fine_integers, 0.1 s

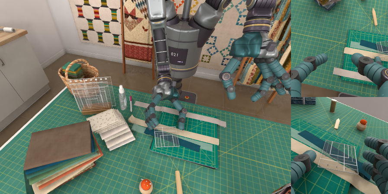R 791 77 53, 89 30 -34, 40 -88 26, 120, tips 0 -75 232, 37 73 234, 0 73 234, -37 77 235. L 717 353 273, 52 11 -85, 21 -98 0, 59, tips 0 45 232, 37 -164 206, 0 -43 234, -37 -164 207. Camera 1299 134 718, -68 -23 -69, -32 95 0
79148,7670,5332,-24303,-7579,-17941,11976,0,-7514,23185,3685,7305,23439,0,7292,23440,-3685,7656,23498,71734,35325,27320,-29516,-3065,-8462,5918,0,4497,23208,3685,-16439,20630,0,-4251,23444,-3685,-16414,20659

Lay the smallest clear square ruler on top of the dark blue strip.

78938,7542,6413,-24308,-7579,-17937,13385,0,-8212,23179,3685,8025,23428,0,8011,23429,-3685,8034,23439,71730,35326,27331,-29510,-3063,-8457,5926,0,4497,23193,3685,-16432,20637,0,-4260,23437,-3685,-16444,20631
